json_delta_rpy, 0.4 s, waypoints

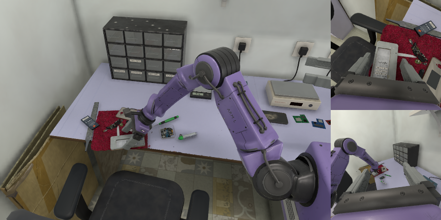R 371 122 386, 31 95 -7, 95 -31 1, 94. L 315 708 31, -20 61 -77, 95 32 0, 84. Camera -282 448 756, 73 12 -67, 16 -99 0

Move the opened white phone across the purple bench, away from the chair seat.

{"right": {"position": {"x": -0.2, "y": -0.2, "z": 0.0}}, "left": {"position": {"x": 0.1, "y": 0.0, "z": -6.0}, "rotation": {"roll": -0.1, "pitch": -0.2, "yaw": 0.6}}}
